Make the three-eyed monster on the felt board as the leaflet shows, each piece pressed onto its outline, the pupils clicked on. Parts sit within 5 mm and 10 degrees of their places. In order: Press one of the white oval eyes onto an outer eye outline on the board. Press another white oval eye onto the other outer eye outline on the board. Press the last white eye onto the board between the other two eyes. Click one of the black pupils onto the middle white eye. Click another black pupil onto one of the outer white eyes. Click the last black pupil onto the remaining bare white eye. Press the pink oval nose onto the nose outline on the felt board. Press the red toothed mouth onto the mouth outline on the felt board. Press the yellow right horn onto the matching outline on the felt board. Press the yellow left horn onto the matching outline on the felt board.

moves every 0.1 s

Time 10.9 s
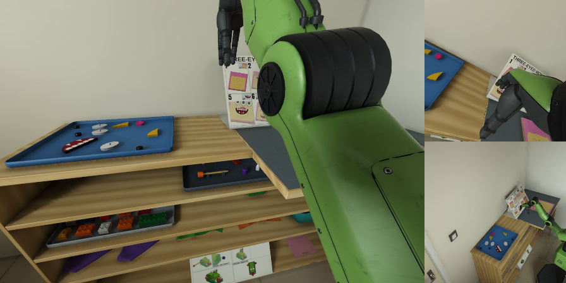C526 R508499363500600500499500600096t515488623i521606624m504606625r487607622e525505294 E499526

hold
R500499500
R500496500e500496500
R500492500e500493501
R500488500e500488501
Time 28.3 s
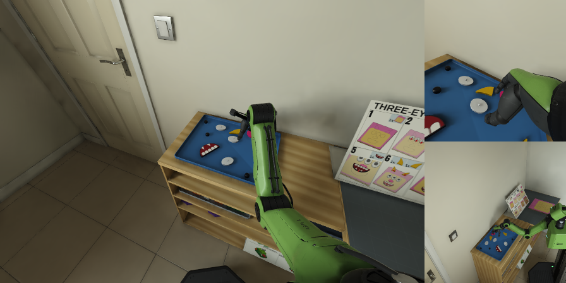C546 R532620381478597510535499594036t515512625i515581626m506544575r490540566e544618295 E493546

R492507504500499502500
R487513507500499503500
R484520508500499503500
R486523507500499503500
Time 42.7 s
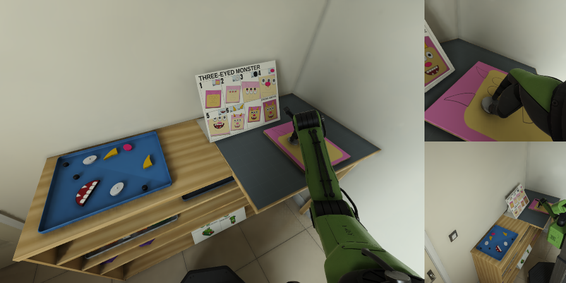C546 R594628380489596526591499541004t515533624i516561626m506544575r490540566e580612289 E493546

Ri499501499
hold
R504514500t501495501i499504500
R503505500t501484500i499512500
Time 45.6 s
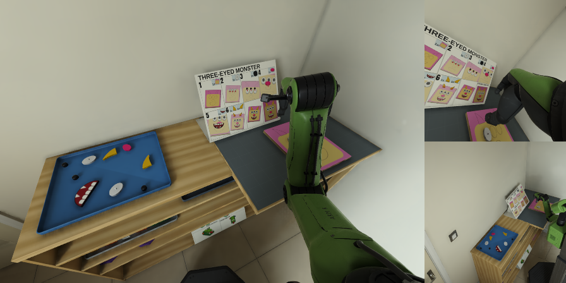C546 R557575365513592537523461589034t515513624i515580625m506544575r490540566e563607302 E493546

B500500514
B500500526
R498500501 B500500536
B500500546
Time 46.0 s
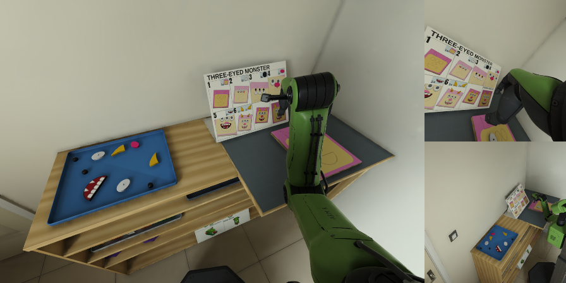C546 R557575365512592537523461589034t515513624i515580625m506544575r490540566e563607302 E493546

B500500554
R499500500500500500500 B500500562
B500500569
B500500575
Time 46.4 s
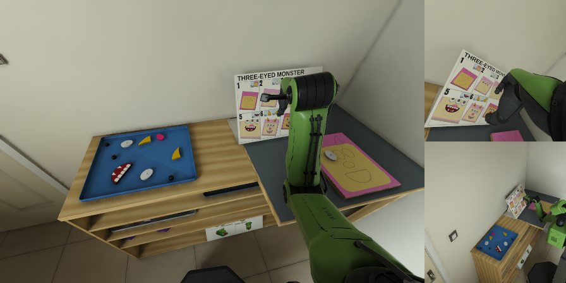C546 R557575365512592537523461589034t515513624i515580625m506544575r490540566e563607302 E493546

R499500500 B500500580
B500500583
B500500585
B500500586
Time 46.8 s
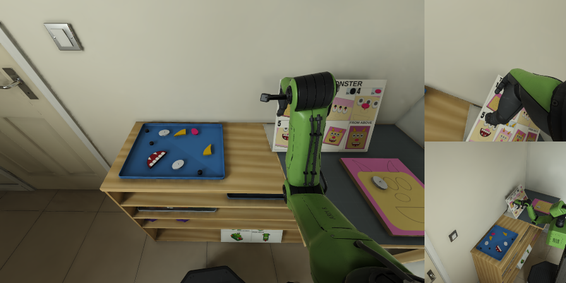C546 R557575365512592537523461589034t515513624i515580625m506544575r490540566e563607302 E493546

B500500585
B500500584
B499500580
B499500575
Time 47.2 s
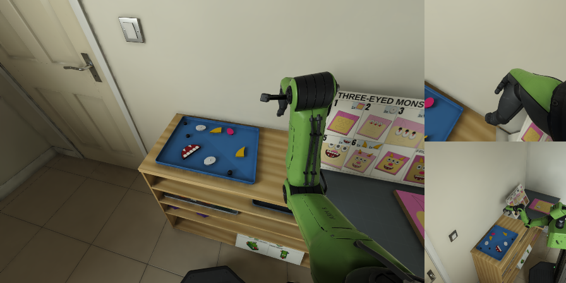C546 R557575365512592537523461589034t515513624i515580625m506544575r490540566e563607301 E493546

B500500569
B500500561
B500500553
B500500544
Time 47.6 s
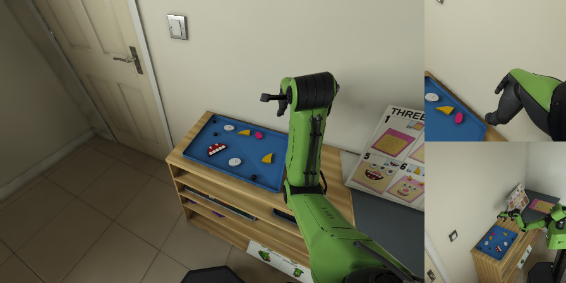C546 R557575365512592537523461589034t515513624i515580625m506544575r490540566e562607302 E493546

R500499499 B500500535
B500500525
R501500500 B500500514
R501500499
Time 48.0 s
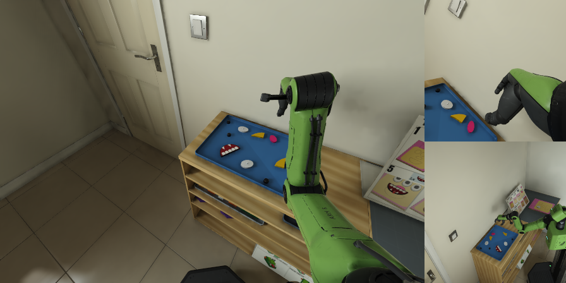C546 R557575365512592537523461589034t515513624i515580625m506544575r490540566e563607302 E493546

hold
hold
hold
hold
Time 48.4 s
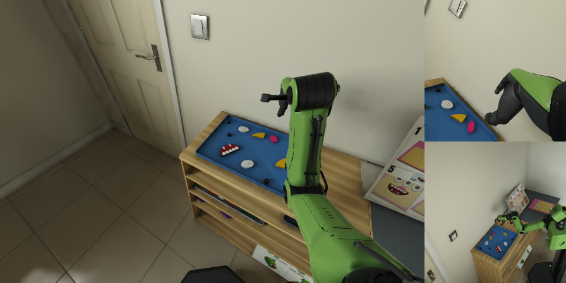C546 R557575365512592537523461589034t515513624i515580625m506544575r490540566e563607302 E493546

R494504499499498499500
R488508498498495498500
R479514498495491497500
R472519497494488496500
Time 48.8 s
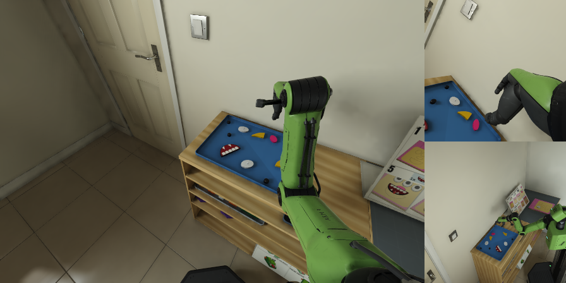C546 R551579364512593534514465592034t515513624i515580625m506544575r490540566e559609301 E493546

R468525495493486495500
R468528492493485495500
R471528491493485494500
R474529491492485493500
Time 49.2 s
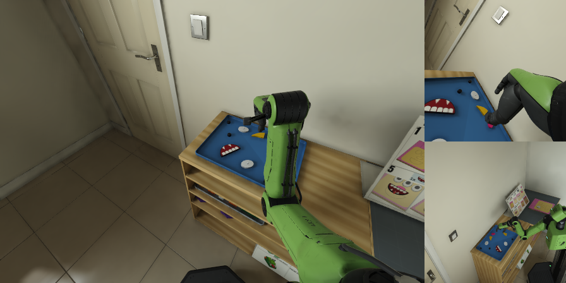C546 R540589361513595528494472596034t515513624i515580625m506544575r490540566e548615297 E493546

R479532489492486493500
R483537486493486492500
R489539483493487491500
R494540483493487490500
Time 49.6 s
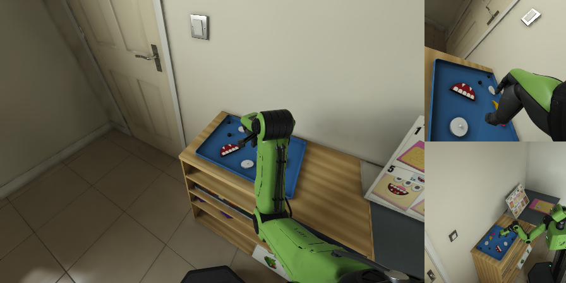C546 R534606355520596520470486595034t515513624i515580625m506544575r490540566e542623288 E493546

R498538484493488490500
R501535485494489490500
R502528487495492492500
R502519491496495495500
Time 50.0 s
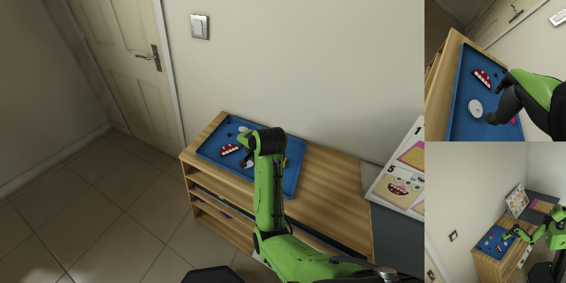C546 R535619349530594516457498590034t515513624i515580625m506544575r490540566e541629278 E493546

R500509496498497497500
R500503499499499499500
hold
hold
R500509499
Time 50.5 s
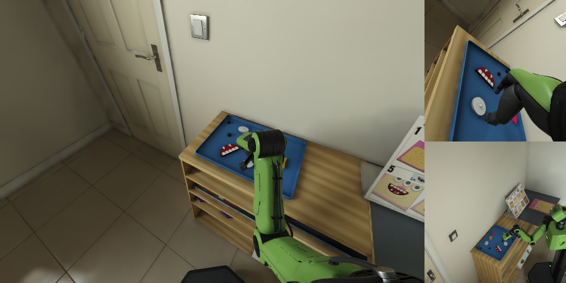C546 R535620348531594515455500589034t515513624i515580625m506544575r490540566e542630276 E493546

R501519498500501501500
R501526498
R501525499
R500521500
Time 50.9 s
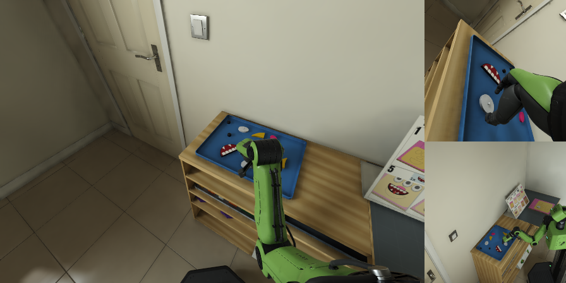C546 R535629348530594515456500590034t515513624i515580625m506544575r490540566e543633269 E493546

R500515500
R500508500
hold
hold
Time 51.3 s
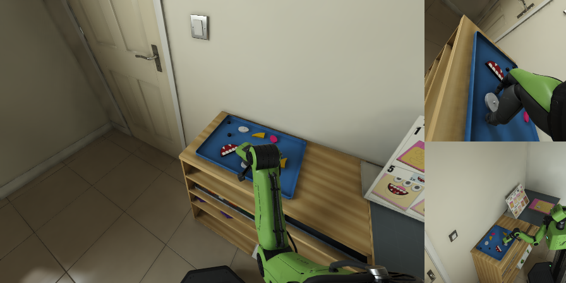C546 R535633348531594515456500590033t515514624i515580625m506544575r490540566e543634267 E493546

R499501500t500504500i500496500
Rt500505500i500495500
Ri500495500
Rt501504500i500495500
Rt501504500i500495500
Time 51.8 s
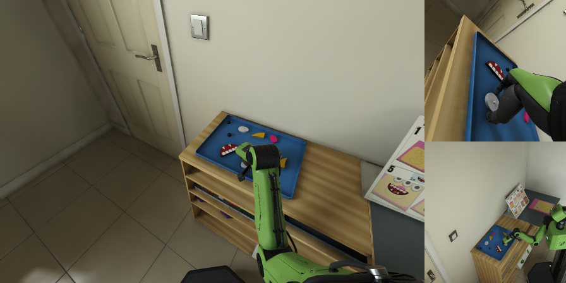C546 R535633348530594515456500590028t514517624i515575625m506544575r490540566e543634267 E493546

Rt501504500i500495500
Rt501505500i500495500
Ri500495500
R499501500t501505500i500495500
Rt502503500i501497500
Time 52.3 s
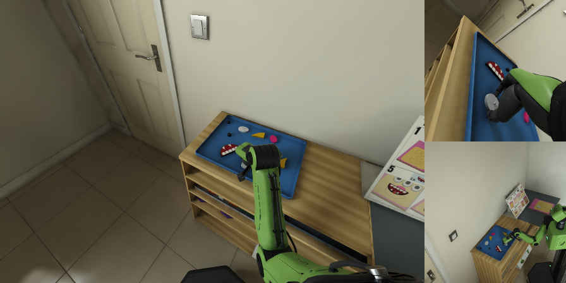C546 R535633348530594515456500590022t514520625i514571626m506544575r490540566e543634267 E493546

Rt502506499i502494499m500500497r500500498
Rr500500497
Rt501507499i501492499m500500497
R500499500t501507499m500500497r500500497
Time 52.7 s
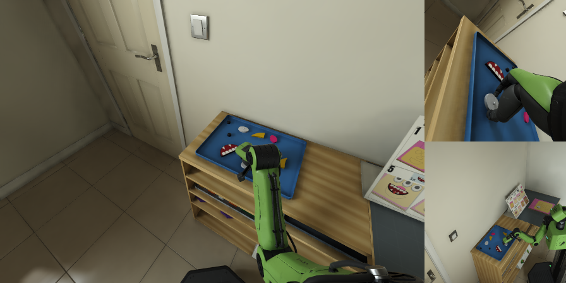C546 R535633348530594516456499590021t514520624i515570626m506544571r490540563e543634267 E493546

R500492499
R501483500t501506499i501494498m500500497r500501497
R507473499501503499500
R516466496503505499500i500495499
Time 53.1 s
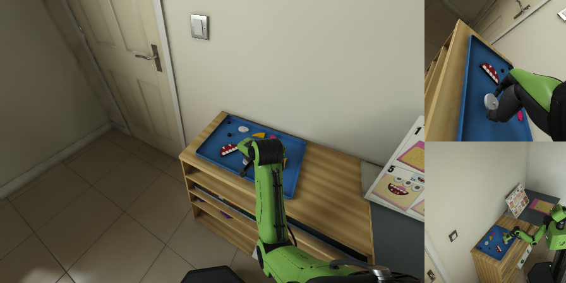C546 R537625347531594516458499591021t515520624i515570625m506544568r490541560e543632271 E493546

R528468493506509497500
R538474491509512496500
R544481490510514496500
R545484490510514496500
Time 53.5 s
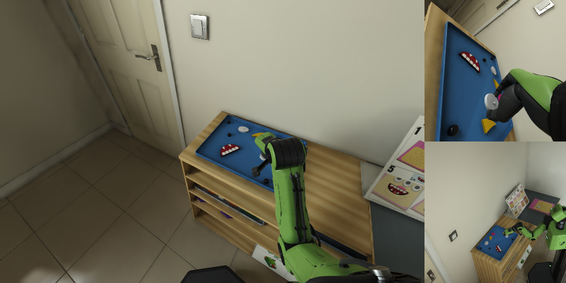C546 R552614344539590521474489596021t515521624i515570626m506544568r490541560e558630272 E493546

R546486490509514495500
R546486491509514495500
R546484493508515496500
R544480497507516497500
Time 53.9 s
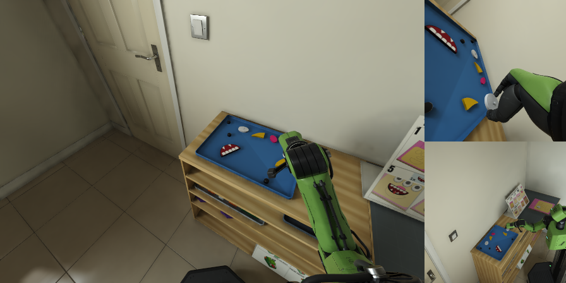C546 R571608341548585523493478597021t515521624i515570626m506544568r490541560e581624266 E493546

R536477503504516499500
R528477507501515501500t500505500i501494499r500500501
R518482508500512503500
R512487507499509503500
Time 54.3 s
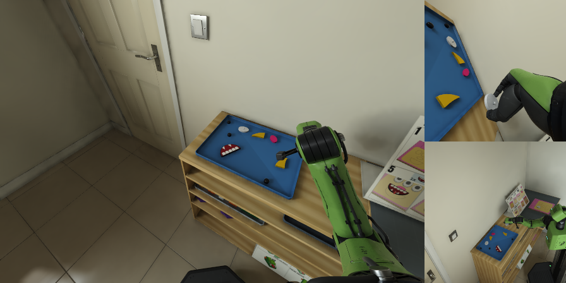C546 R581600343550585515512476596022t515520625i515570626m506544568r490541561e589615272 E493546

hold
R502497501500501500500
hold
hold
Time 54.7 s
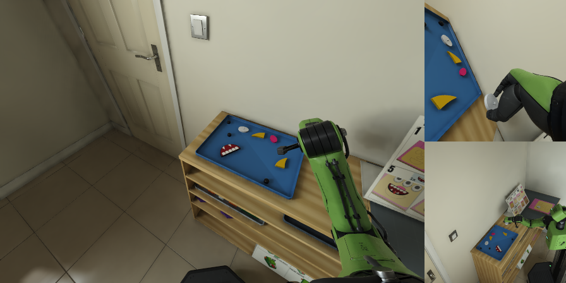C546 R582599344550586514514476596022t515520625i515570626m506544568r490541561e589614275 E493546

hold
B500500494
B500500482
B500500467
R501500499 B500500454
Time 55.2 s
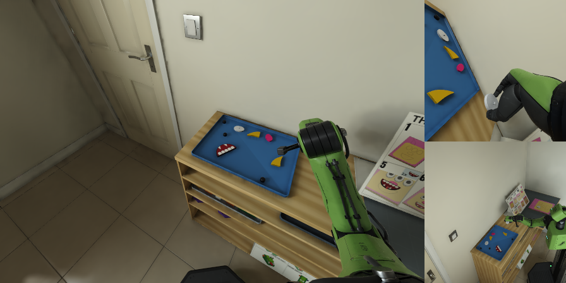C546 R582599343550586514514476596022t515520625i515570626m506544568r490541561e589614274 E493546

B500500443
R501500499 B500500434
B500500427
R500500499500500500500 B500500422
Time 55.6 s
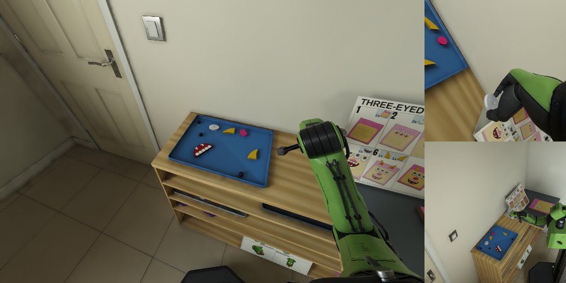C546 R582599343550585513514476596022t515520625i515570626m506544568r490541561e590614274 E493546

B500500419
B500500420
B500500423
Rt499506499 B500500428
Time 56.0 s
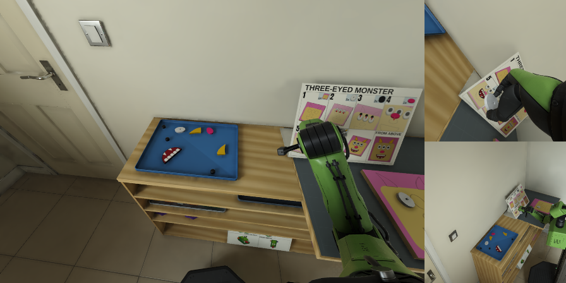C546 R582599343550586513514476596022t515520625i515570626m506544568r490541561e589614274 E493546

B500500435
B500500445
B500500456
B500500470
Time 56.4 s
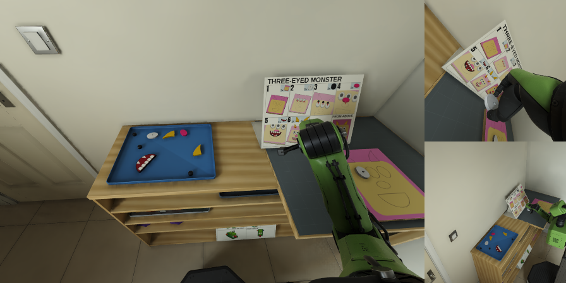C546 R582599343550586514514476596021t513521625i515570626m506544568r490541561e589614274 E493546

R499500501 B500500483
hold
hold
hold
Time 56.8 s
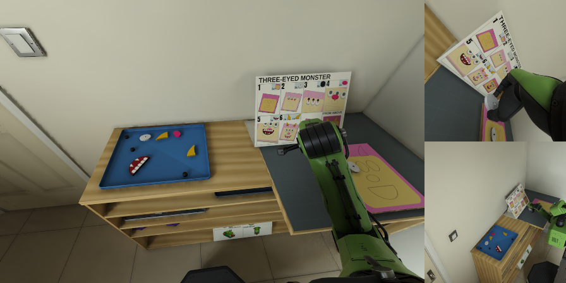C546 R582599343550586514514476596021t513521625i515570626m506544568r490541561e589614274 E493546

R508501502499503500500 B500500500
R517503505498507501500t502506499
R529506509498513502500
R538508511497516502500
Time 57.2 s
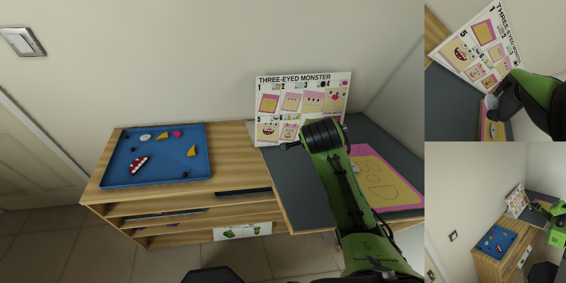C546 R587600345550586509521478595021t514521625i515570626m506544568r490541561e592612275 E493546

R545509512497518502500
R548509512497519502500
R549509510498520503500
R550509509498520503500
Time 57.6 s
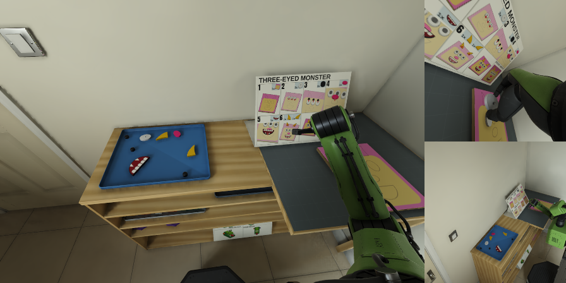C546 R605604349547588492546484587021t515521625i515570626m506544568r490541561e597605276 E493546

R552509507498519503500t500506499
R553509505498519503500t500507499i501493499r500500499
R553510503499519504500m500500499
R554510501500519504500
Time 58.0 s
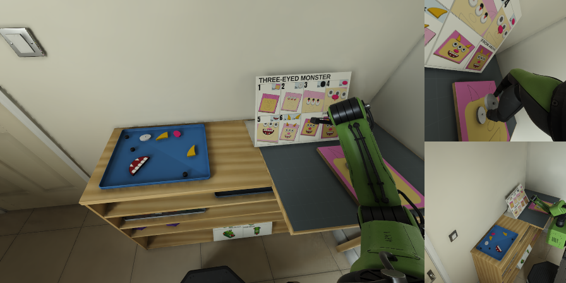C546 R628609351536590476571490569021t514521625i515570626m506544567r490541560e600599280 E493546

R555510499500519504500r500501499
R556511496501518505500
R554512493501517505500
R549513491502516505500
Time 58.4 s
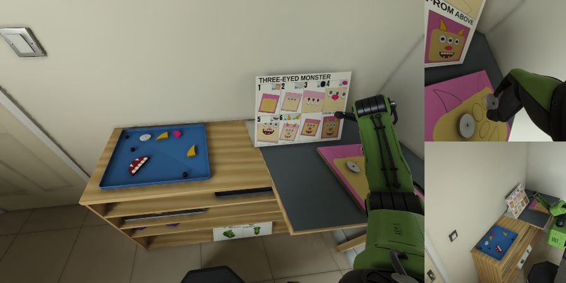C546 R650614349521592468587497548021t514521625i515570626m507544567r490542559e603591284 E493546

R538511491502512504500
R525508493502508502500
R512504496
R504501499501501500500t500506499i500494499
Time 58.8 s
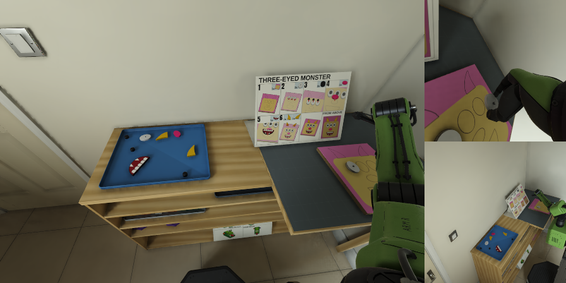C546 R661617346512594468593500537021t514521625i515570626m507544567r490542559e604587286 E493546

Rt500505499
Rm500500501r500499501
R500502499
R500509499500501500500t501506499i501495499
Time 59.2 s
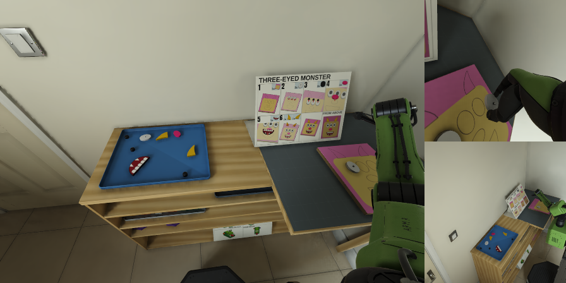C546 R662617346512594468593500536021t514520625i515570626m507544567r490541560e604587286 E493546

R501518499
R501524499
R500525499
R499521499
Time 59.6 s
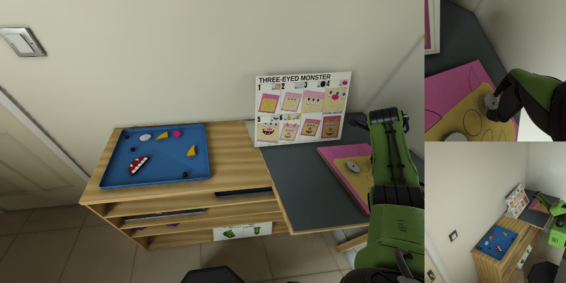C546 R662626346512594468594500535021t514520624i515570626m507544568r490541560e603589285 E493546

R499514500501500500500
R500507500
hold
hold
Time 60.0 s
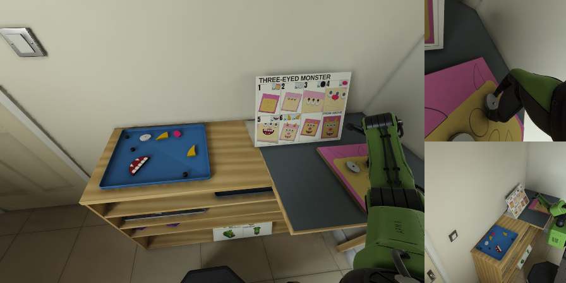C546 R662630346512594469594500535022t514520624i515570625m507544568r490541560e602591285 E493546

R500501500t500504499i500496499
R500500500t500501500i500499500
R500499500t500499500i500501500
R499498499t500498500i500502500
R499495499500500500500t500497500i500504500
R500492499t500496500i500504500
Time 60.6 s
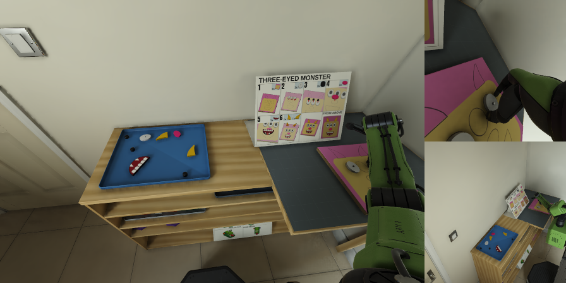C546 R662629346512594468594500535025t514518624i515572626m507544568r490541560e602591285 E493546

R500491500500500500500t500498500i500505500m500500503r500499503
R499493500t501500500m500500505r500499504
R499496500m500500505r500499504
Rr500500503
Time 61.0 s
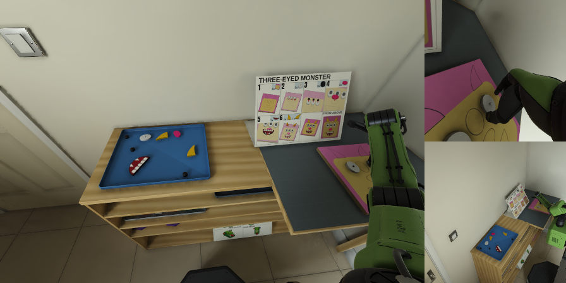C546 R662626346512594468594500535029t515516624i515577626m507543573r490540564e603590285 E493546

R500499499m500500502
hold
Rt500504500i500495500
Rt500512500i500487500
Rt500512500i500487500
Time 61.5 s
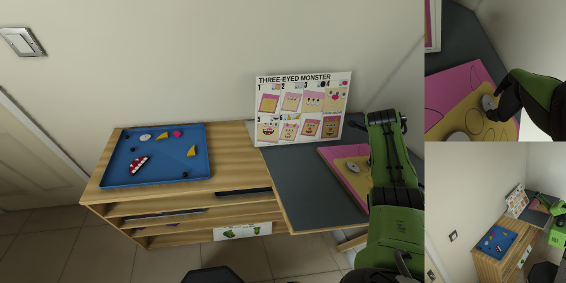C546 R662626346512594468594500535017t515524625i515569626m507543574r490540565e603590285 E493546

Rt500511500i500493500
Rt500504500i500495500
Ri500498500
Rt500505498i501491498m500500499
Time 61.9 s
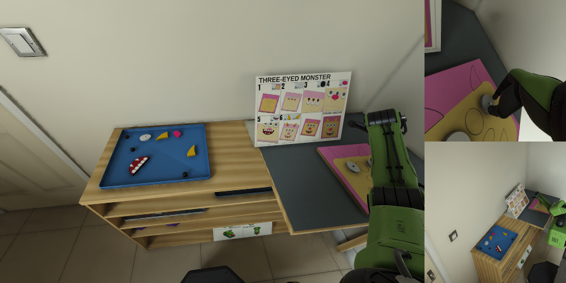C546 R662626346512594468594500535008t515530624i515562626m507543574r490540565e603590285 E493546

Rt500502500i500499500m499500500
hold
Rm500500501
Ri500501500
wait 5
R500500500
